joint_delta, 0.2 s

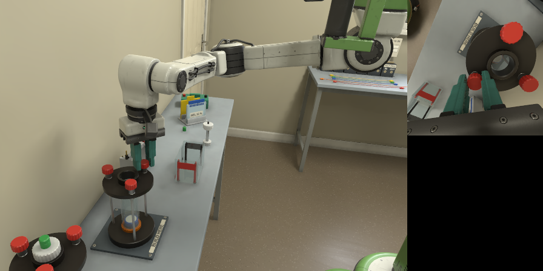R joints 2 79 -84 87 78 -96 125, 833 341 202, 1 0 -100, 66 75 0, 24. Torso joints 549. Base. Camera 546 929 619, 20 -86 -46, -97 -25 5

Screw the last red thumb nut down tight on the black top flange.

R501499502501500502504515 B500500500
